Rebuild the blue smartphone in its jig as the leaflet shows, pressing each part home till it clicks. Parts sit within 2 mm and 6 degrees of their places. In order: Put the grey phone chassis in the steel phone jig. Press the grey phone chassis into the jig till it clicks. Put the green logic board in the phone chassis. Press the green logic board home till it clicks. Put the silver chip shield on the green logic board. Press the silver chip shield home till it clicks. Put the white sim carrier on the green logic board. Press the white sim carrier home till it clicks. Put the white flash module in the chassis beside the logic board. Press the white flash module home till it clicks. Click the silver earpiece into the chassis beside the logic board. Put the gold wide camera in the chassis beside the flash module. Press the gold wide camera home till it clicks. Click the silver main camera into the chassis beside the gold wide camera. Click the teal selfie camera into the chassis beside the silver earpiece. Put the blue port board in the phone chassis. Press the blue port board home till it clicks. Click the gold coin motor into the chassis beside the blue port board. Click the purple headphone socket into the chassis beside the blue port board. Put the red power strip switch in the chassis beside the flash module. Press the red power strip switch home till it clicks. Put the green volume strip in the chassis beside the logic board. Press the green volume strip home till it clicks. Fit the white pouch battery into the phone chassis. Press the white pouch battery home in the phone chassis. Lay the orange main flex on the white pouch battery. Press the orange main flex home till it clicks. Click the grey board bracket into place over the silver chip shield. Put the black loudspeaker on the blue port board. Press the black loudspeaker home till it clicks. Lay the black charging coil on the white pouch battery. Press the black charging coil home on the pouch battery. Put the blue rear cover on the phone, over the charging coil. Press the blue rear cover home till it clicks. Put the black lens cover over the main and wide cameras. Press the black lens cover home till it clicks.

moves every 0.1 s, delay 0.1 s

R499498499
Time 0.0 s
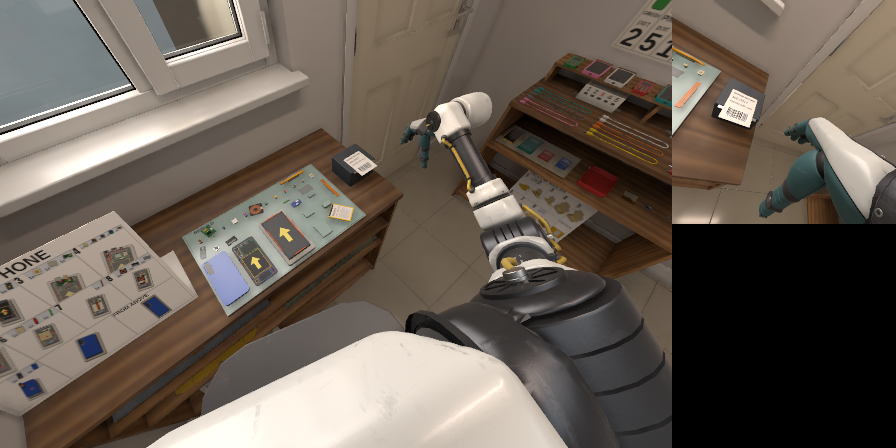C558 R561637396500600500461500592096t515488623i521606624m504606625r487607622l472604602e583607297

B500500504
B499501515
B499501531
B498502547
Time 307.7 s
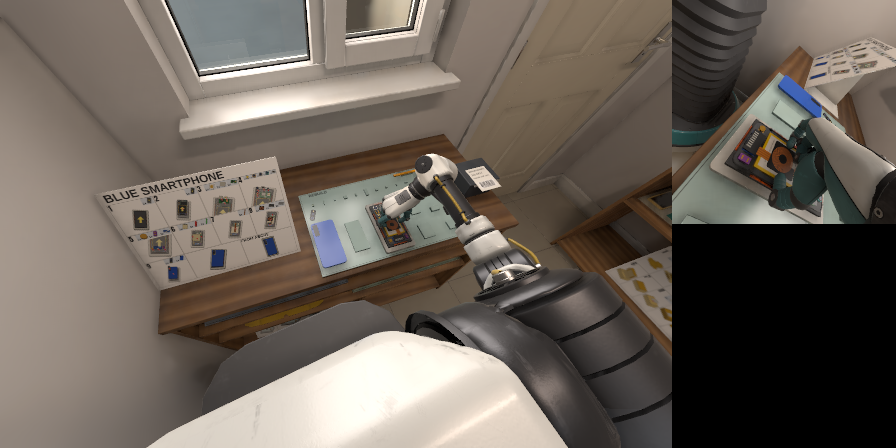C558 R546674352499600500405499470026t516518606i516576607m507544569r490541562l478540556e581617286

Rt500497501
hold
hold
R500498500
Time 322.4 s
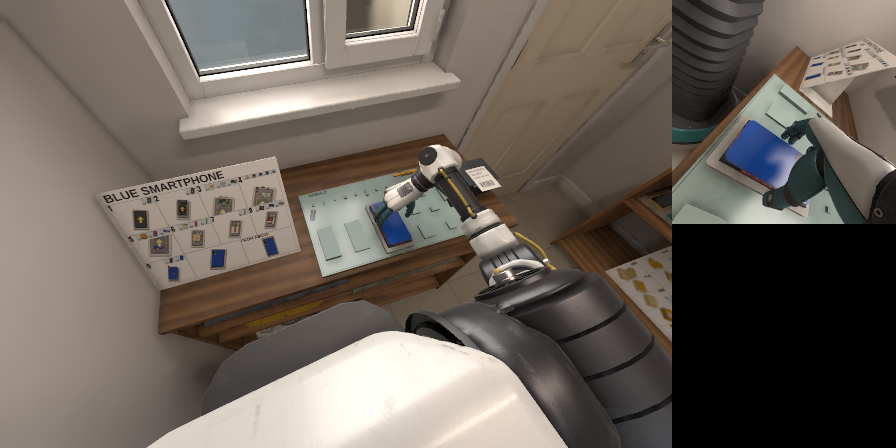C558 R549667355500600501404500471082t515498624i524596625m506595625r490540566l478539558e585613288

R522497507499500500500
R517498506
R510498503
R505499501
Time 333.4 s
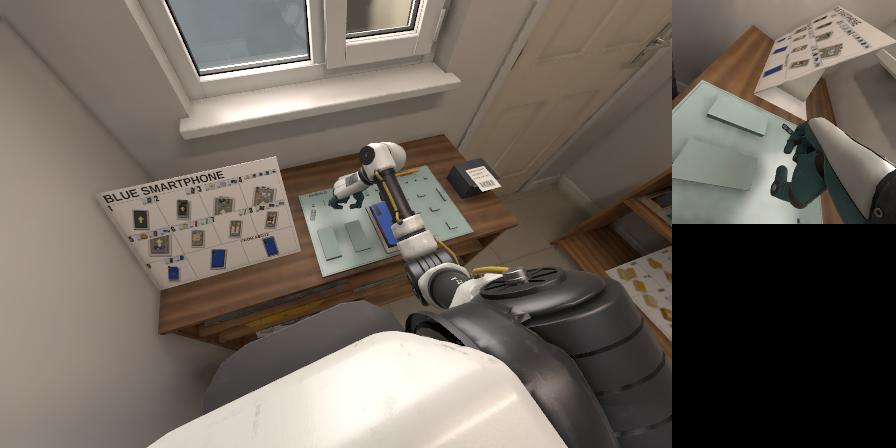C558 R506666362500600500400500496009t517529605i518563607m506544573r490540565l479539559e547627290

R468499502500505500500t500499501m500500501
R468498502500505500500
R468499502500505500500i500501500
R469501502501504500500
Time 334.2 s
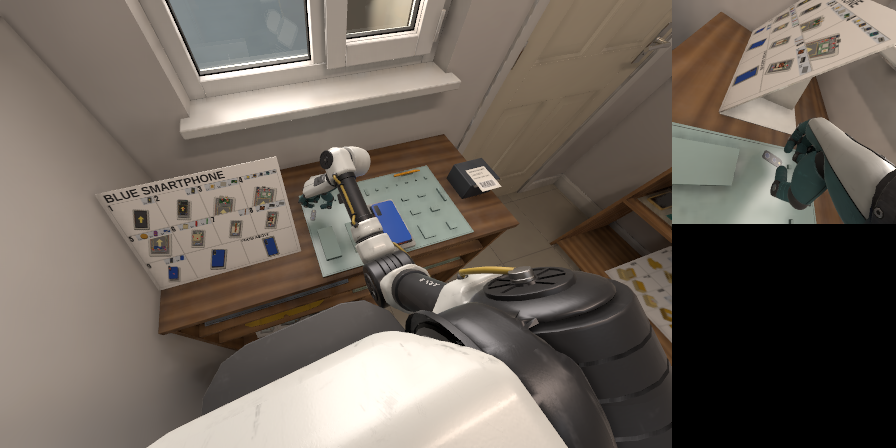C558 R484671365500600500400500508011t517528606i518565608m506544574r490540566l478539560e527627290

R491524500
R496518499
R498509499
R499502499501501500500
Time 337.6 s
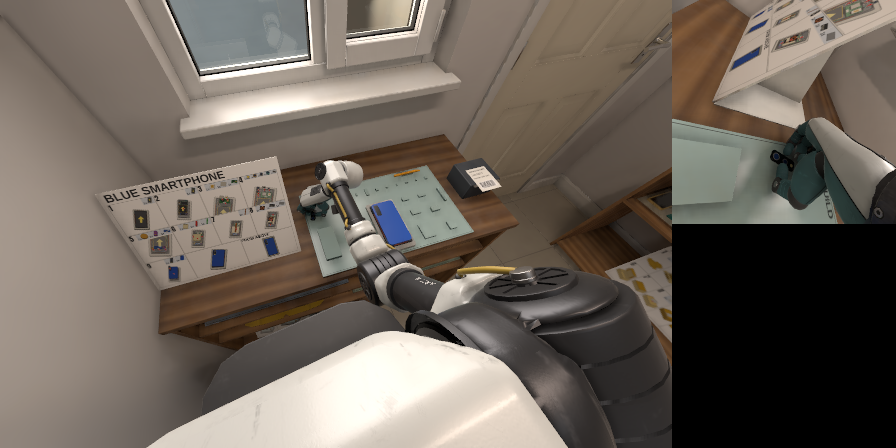C558 R481681366499600500400499509005t518532606i518560607m506544572r490540564l479539557e526626290

R500497499m500500497r500500497l501500497
R500495499m500500497
R500492499m500500497r500500497l500500498
R499490499
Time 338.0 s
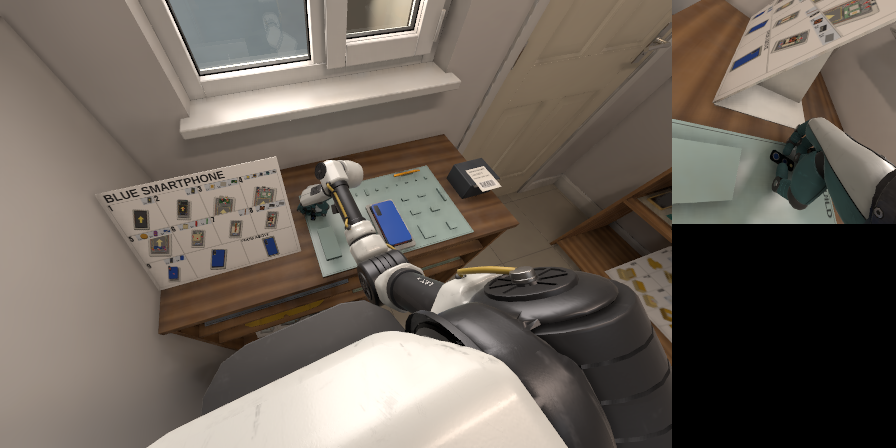C558 R482680366499600500400499509005t518532606i518560607m506544568r490540560l479539554e526626290

R499492499m500500497r500501498l500501498
hold
hold
Rm500501499r499501499l500501499
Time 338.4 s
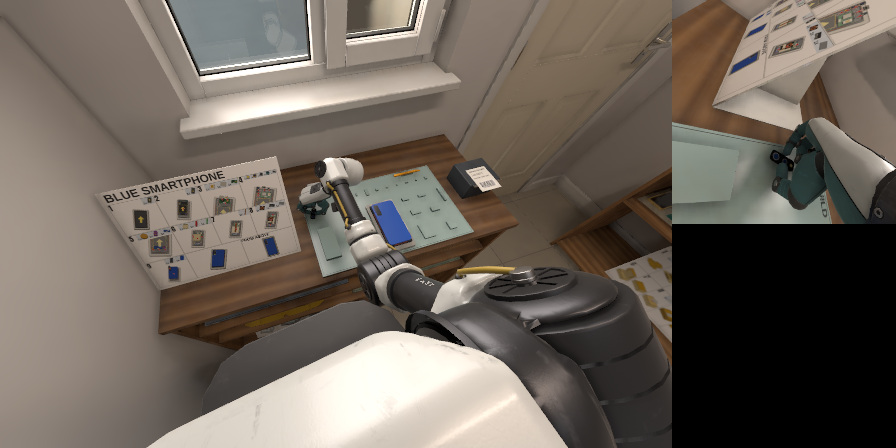C558 R482678366499600500400499509005t518532606i518560607m506545564r490541558l479541552e526626290

hold
hold
Rr500501499
R499498499
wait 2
R502489499
R506480499500502500500
R515473498500507500500
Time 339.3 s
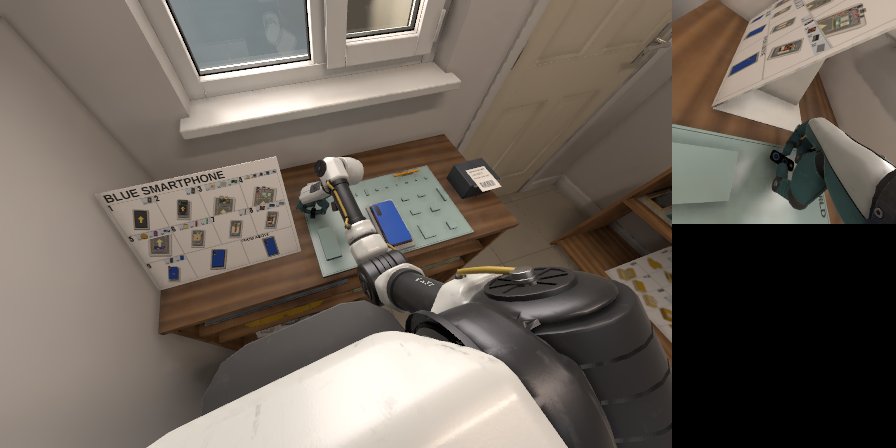C558 R482675366499600500401499510005t518532606i518560607m506545564r490542557l478541552e526627290

R523476497500513499500
R527483497500518499500
R525490498500521500500
R522496499500522500500
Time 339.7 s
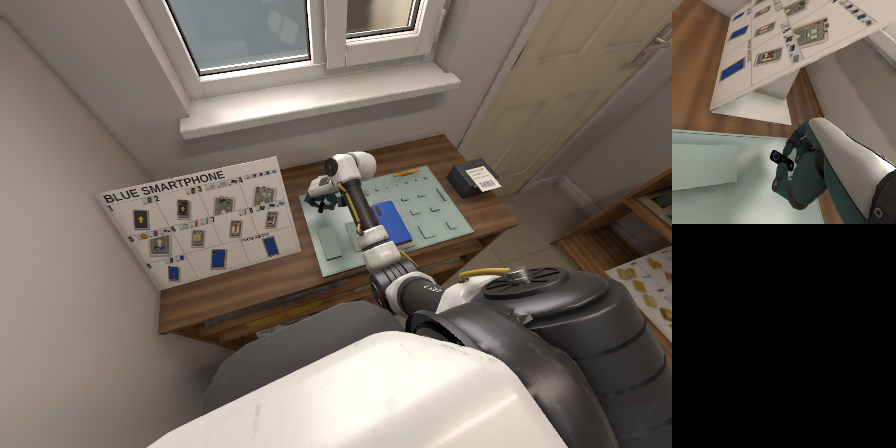C558 R491668365499600500405499530005t518532606i518560607m506545564r490542557l478541552e534630284

R520498499500522500500
R519499499500522500500
R518499498500522500500
R516498498500522500500
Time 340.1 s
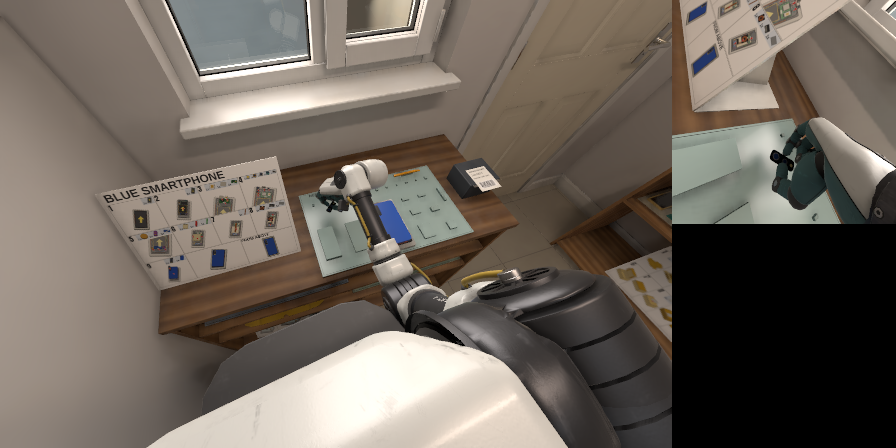C558 R499668365499600500417499556005t518532606i518560607m506545564r490542557l478541552e539633278

R516498498500522499500
R515499499500522499500
R514499499500521499500
R514499498500521500500
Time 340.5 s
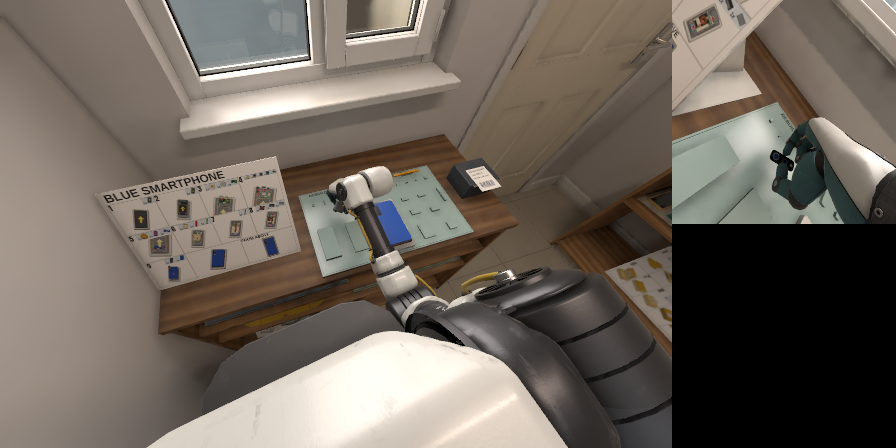C558 R505668365500600500437500577005t518532606i518560607m506545564r490542557l478541552e540635272

R514498498500522500500
R514499498500522500500
R513499499501522499500
R512499499500521499500
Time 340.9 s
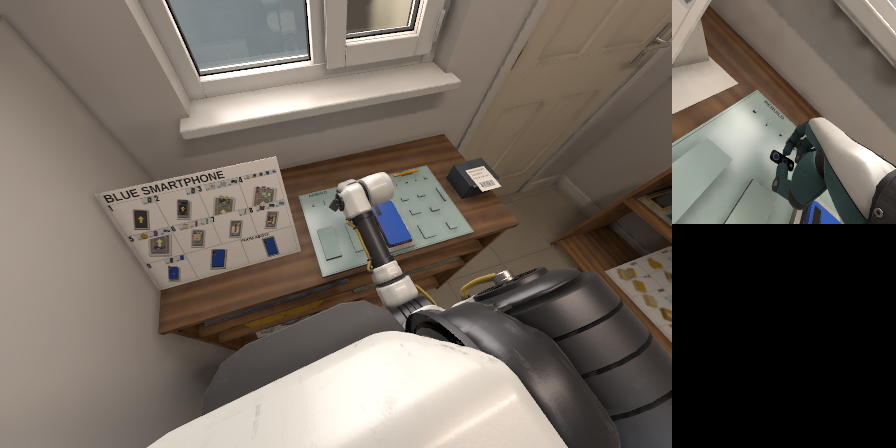C558 R510668365499600500461500592005t518532606i518560607m506545564r490542557l478541552e540636267

R512498499500521499500
R512498499500522499500
R512499499500522499500
R511499499500522500500
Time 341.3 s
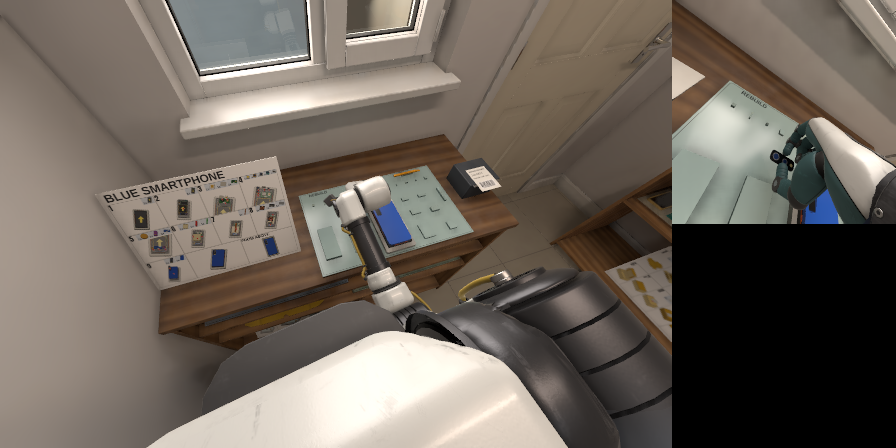C558 R515668365500600500489500599005t518532606i518560607m506545564r490542557l478541552e537636265

R512499499500521500500
R511499499500522500500
R511499499500522499500
R510498499500522499500
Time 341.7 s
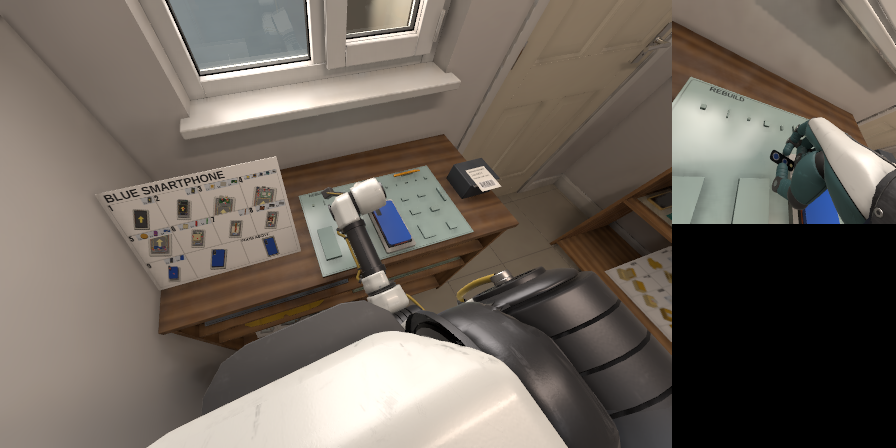C558 R520668365499600500518500598005t518532606i518560607m506545564r490542557l478541552e534636264

R511498499500521499500
R510498499500521499500
R511499499500522499500
R510499499500522500500
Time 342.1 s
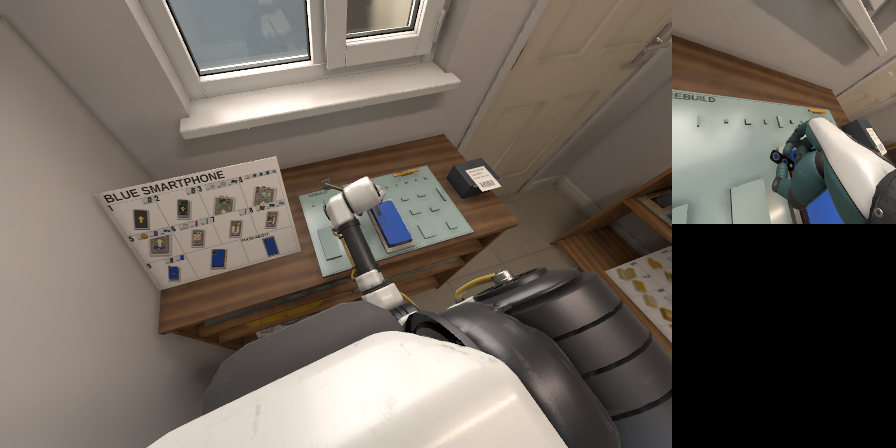C558 R524668364500600500545500589005t518532606i518560607m506545564r490542557l478541552e532636266

R510499499500522500500
R510498500500521500500
R510499499500521499500
R511499499500522499500
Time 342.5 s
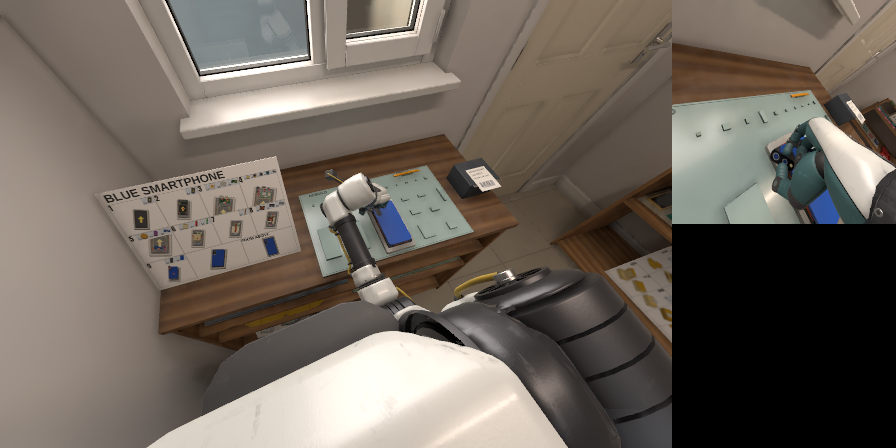C558 R528668364500600500568500573005t518532606i518560607m506545564r490542557l478541552e530635269

R510500499500522499500
R510500499500522500500
R509501499500521500500
R509501499500521500500
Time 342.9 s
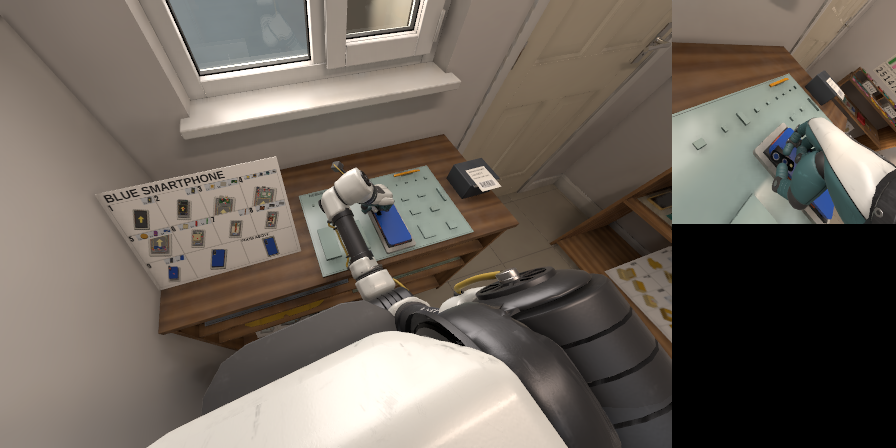C558 R532669364500600500586500551005t518532606i518560607m506545564r490542557l478541552e529634274

R508501499500519499500
R507502499499516500500
R505503499499512500500
R503502499500508500500
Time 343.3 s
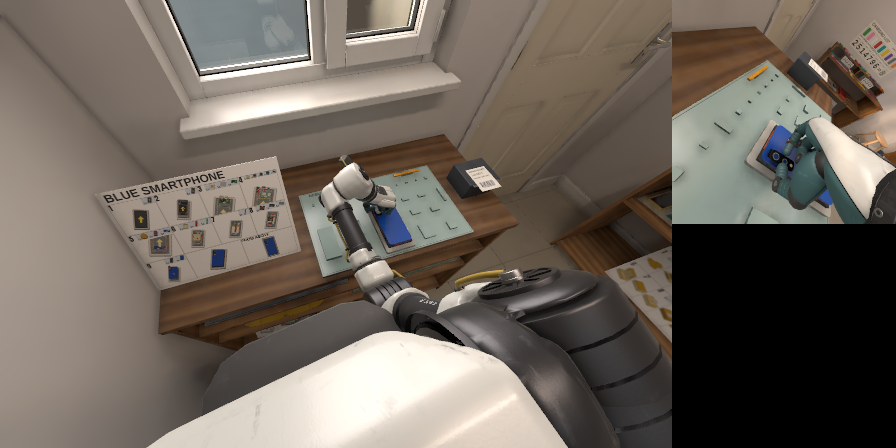C558 R535670364500600499595500531005t518532606i518560607m506545564r490542557l478541552e529632278

R501501499
hold
R500499499500500500500
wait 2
R500501500500500501500
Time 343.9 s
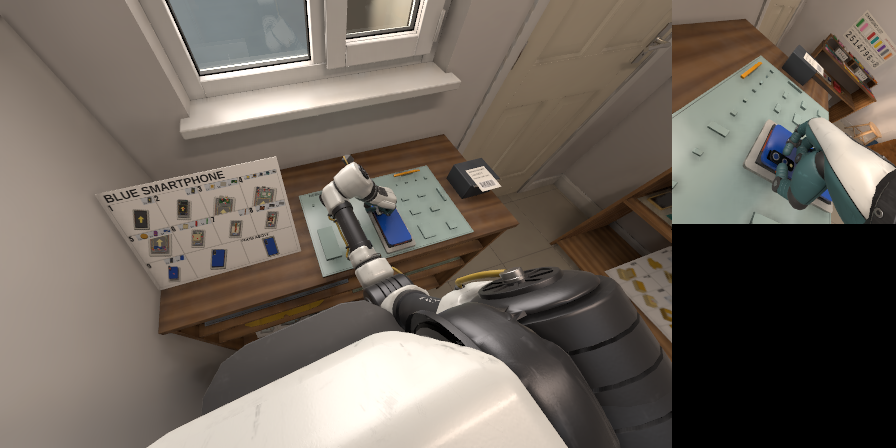C558 R536671364500600500596500527005t518532606i518560607m506545564r490542557l478541552e529632279

R500503501501500502500
R500503501
R500502500
hold
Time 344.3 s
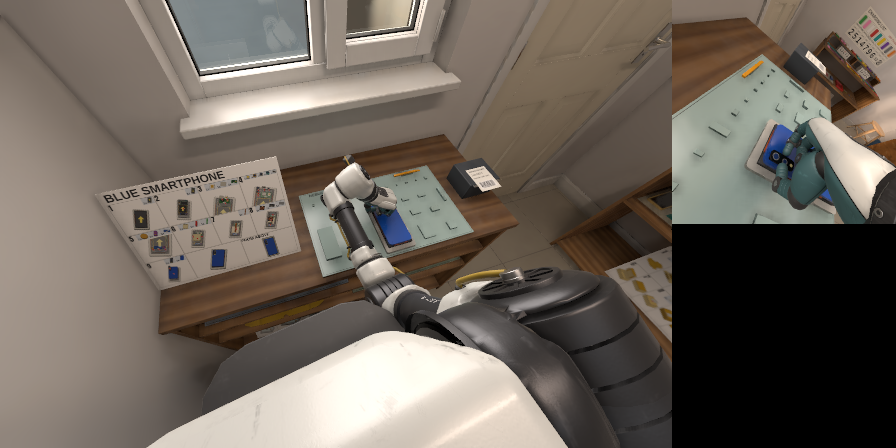C558 R536673365499600500596501527005t518532606i518560607m506545564r490542557l478541552e530632279

R500500499
hold
hold
hold
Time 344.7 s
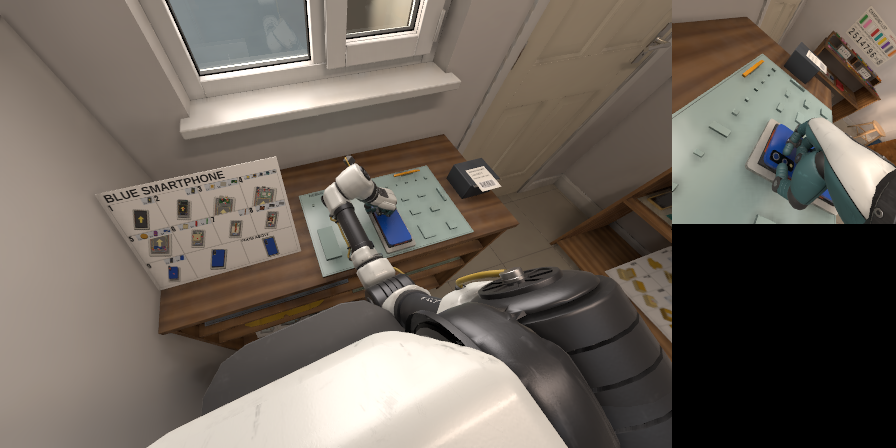C558 R536673365499600500596501527005t518532606i518560607m506545564r490542557l478541552e530632279

Rt500502499i500498500
Rt499500500i500499500
Rt500498500i500502500
Rt500497501i500503500
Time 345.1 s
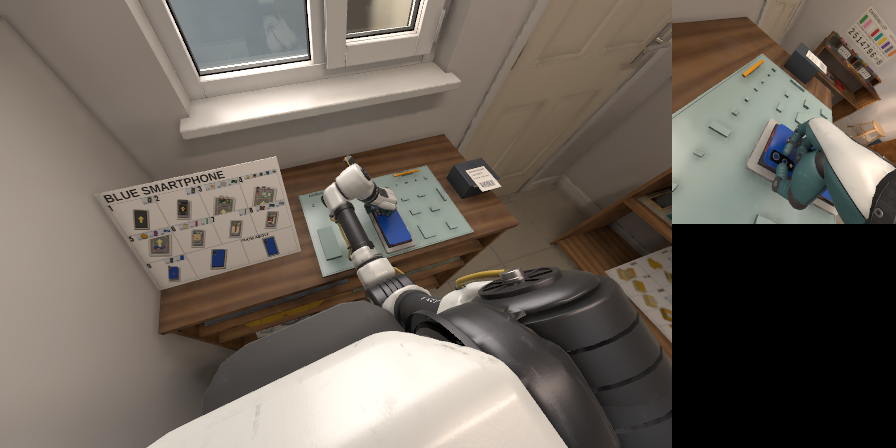C558 R536673365499600500596501527005t517532606i518560608m506545564r490542557l478541552e530632279

Rt501497500
Rt500499500i499502500m500499504r500500503l500499502
Rt500499500
R498498499m500499505r500500503l500500503
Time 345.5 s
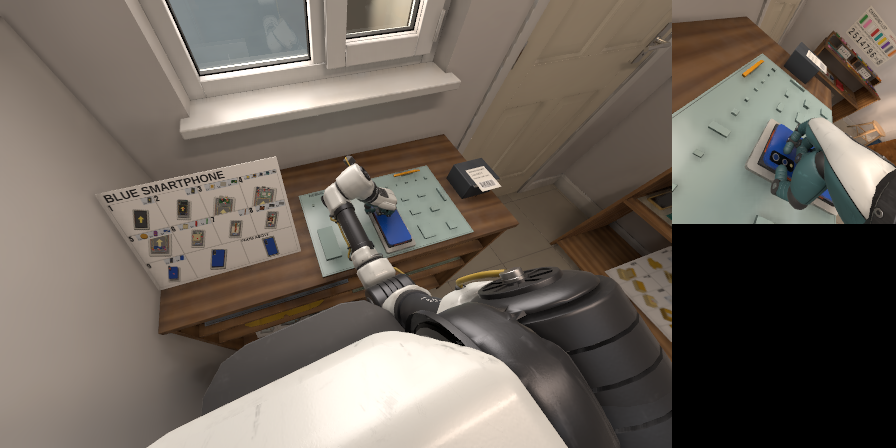C558 R536673365499600500596501527009t518530607i518563608m506544567r490542559l478540553e530632279

R498497499i500501500m500500505r500500503l500500503
R498495499m500500505r500500503l500500503
R498494499m500500502
R497495498m500500502r500500502l500500502
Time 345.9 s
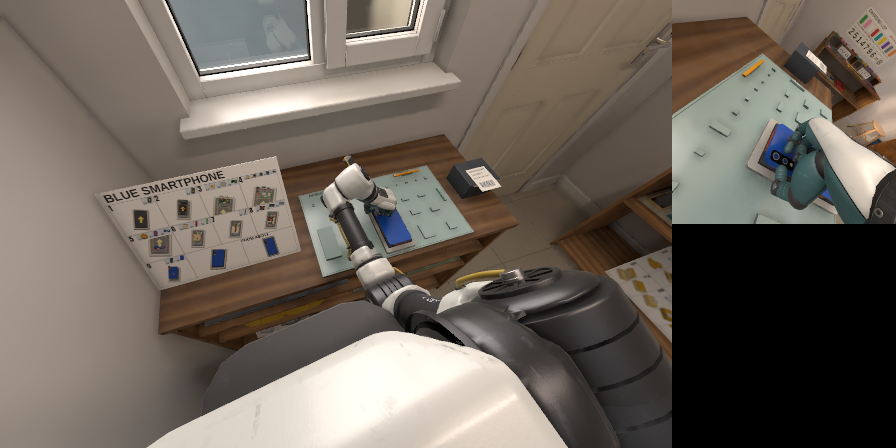C558 R536672365499600500596501527010t518529607i518564608m506543573r490542562l478540557e529632279

R494496497r500500502
R490497497500500499500
R489497497r500499501l501500501
R492498497r500499501
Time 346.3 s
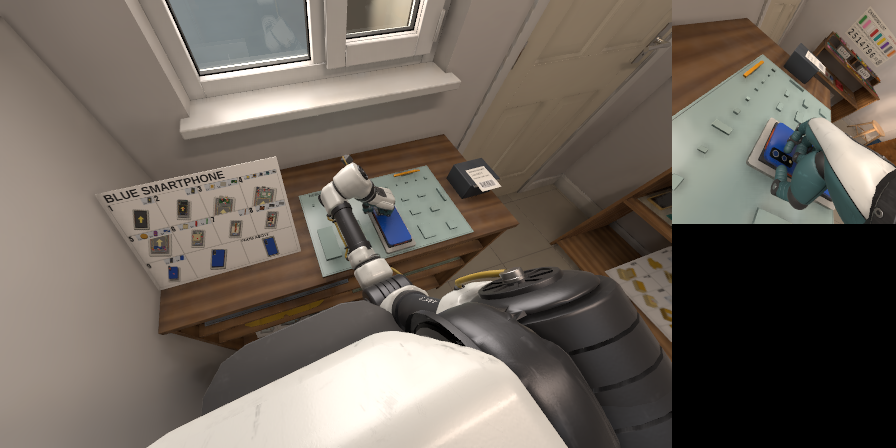C558 R533672364499600500596501527010t518529607i518565608m506543574r490542564l478540558e527632279

R496499498
Rr500499501l500499501
hold
R499498499
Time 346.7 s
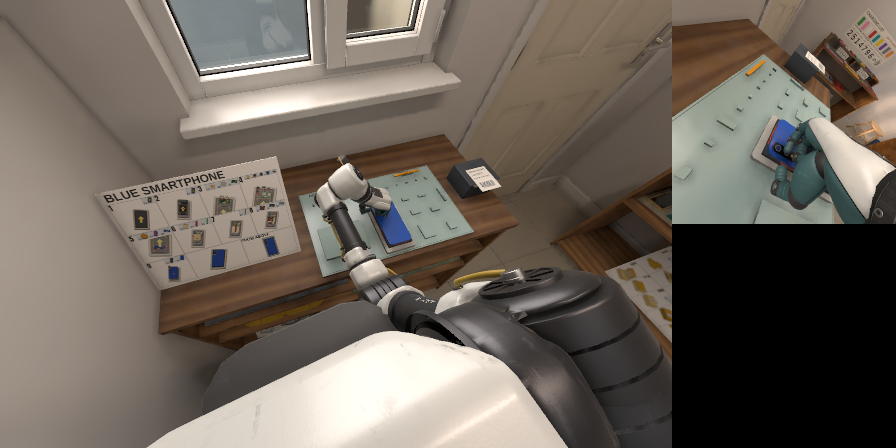C558 R532672364499600500596500527010t518529607i518565608m506543574r490540566l478539560e526632278

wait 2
R500500498500500499500
R500502498
R500502498499501499500
R499501499500503500500
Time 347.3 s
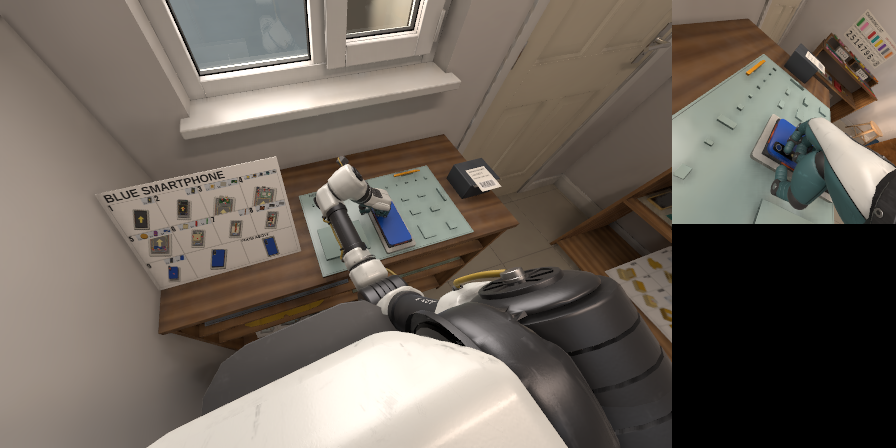C558 R532673363500600500596500527010t518529607i518565608m506543574r490540566l478539560e526632278

R499500500500504500500
R499501500500503500500
R499501500
R499502499500501500500
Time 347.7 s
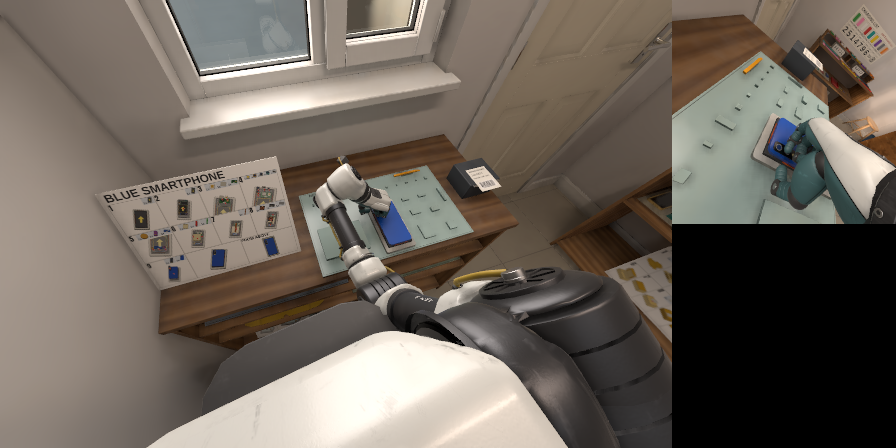C558 R532673364500600500597500523009t518529607i518564607m506543574r490540566l478539560e525631280

R499502499
R499502499
Ri500500502
hold
Ri499500502
R499497499t499489500i498514501
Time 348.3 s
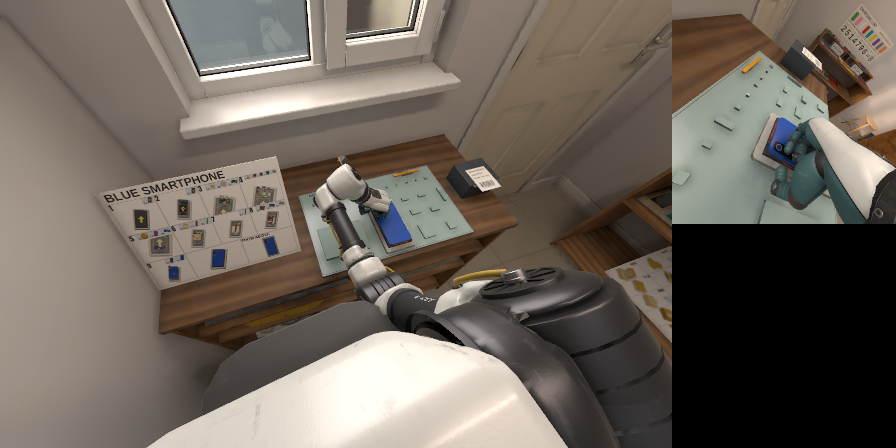C558 R532673364501600500597499522009t518529607i518564607m506543574r490540566l478539560e525631280

R499489499t498487502i497519501
R503478500i497521500
R511466502t499495500i499508499
R521460503t499498499i500498499
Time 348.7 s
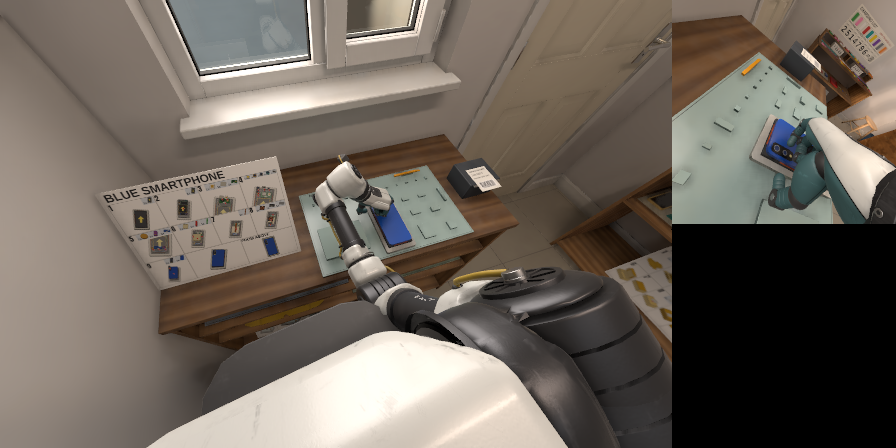C558 R532669364500600500597500523031t516517608i515583608m506543574r490540566l478539560e526631280

R530459505t500499499
R533463505i500496500
R530468505i500498500
R522476503
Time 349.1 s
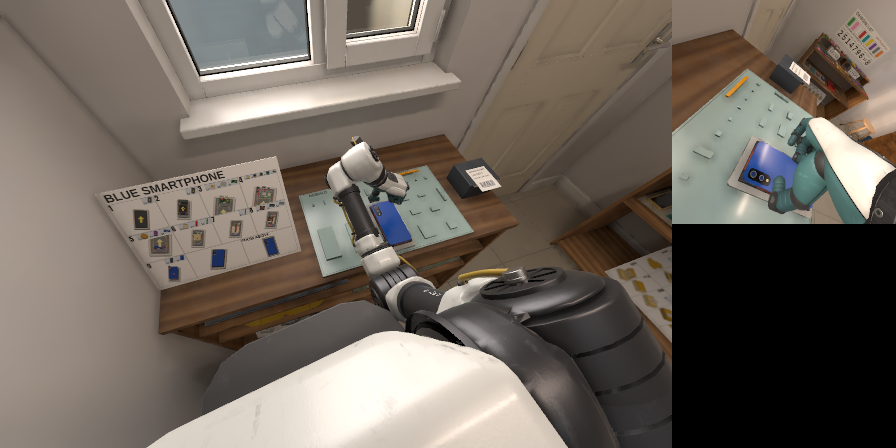C558 R543654366500600500597500523030t516516607i516579607m506543574r490540566l478539560e535630285

R514483502
R508490500
hold
R501497499
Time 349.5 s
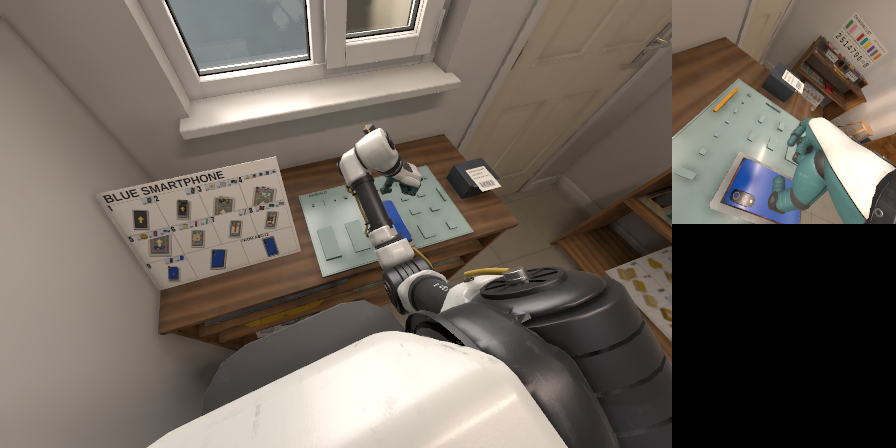C558 R549649367500600500597500523030t516516607i516579607m506543574r490540566l478539560e539629287

hold
hold
hold
hold
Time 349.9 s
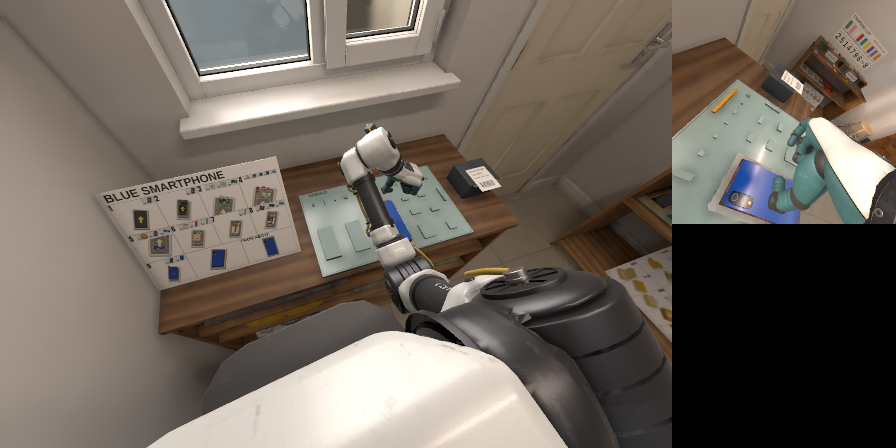C558 R549649367500600500597500523030t516516607i516579607m506543574r490540566l478539560e539629287

hold
hold
hold
hold
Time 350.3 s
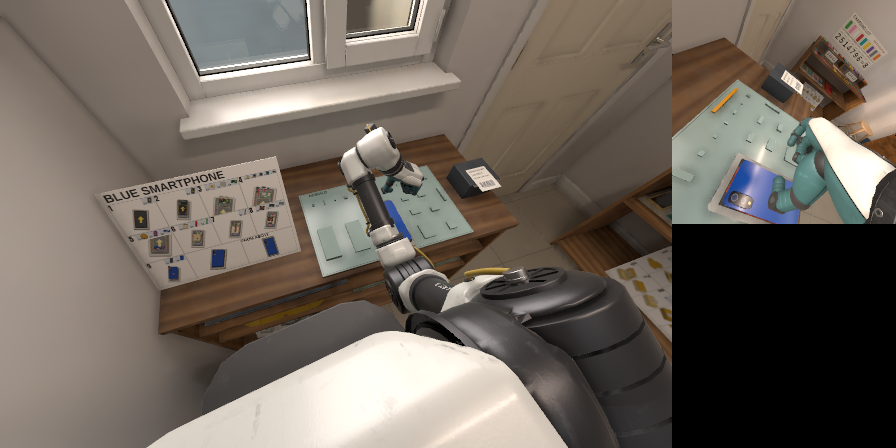C558 R549649367500600500597500523030t516516607i516579607m506543574r490540566l478539560e539629287

done
